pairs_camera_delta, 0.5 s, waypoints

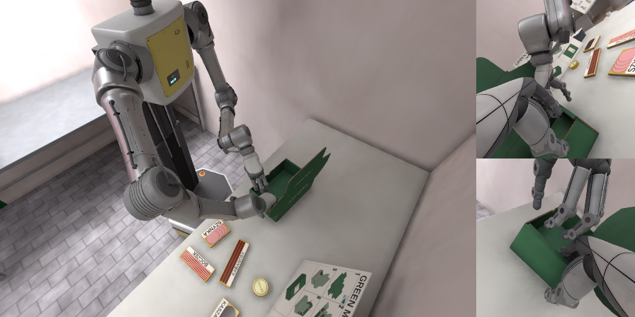R 122 229 944, 13 68 72, 65 -61 46, 37, tips 14 25 134, 25 79 135, 7 77 135, -11 78 131. L 81 118 953, 26 74 62, -28 -56 78, 56, tips 12 -8 134, 24 -67 133, 7 -94 136, -11 -96 131. Base. Camera 1723, -5 -64 -77

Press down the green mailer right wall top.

R: position x=-11 y=-39 z=-56 rotation rx=+1.8 ry=-1.5 rz=+1.2 grip=-1 thumb thumb_x=+0 thumb_y=+0 thumb_z=+0 index index_x=-1 index_y=-1 index_z=+0 middle middle_x=+0 middle_y=+1 middle_z=+0 ring ring_x=-1 ring_y=+0 ring_z=+0 | L: position x=+83 y=-68 z=+17 rotation rx=+8.2 ry=-2.3 rz=+10.8 grip=+13 thumb thumb_x=+0 thumb_y=+0 thumb_z=+0 index index_x=+0 index_y=-26 index_z=+2 middle middle_x=+0 middle_y=+1 middle_z=-1 ring ring_x=+0 ring_y=+1 ring_z=+0 | base forward=+0 left=+0 turn_left=+0.0
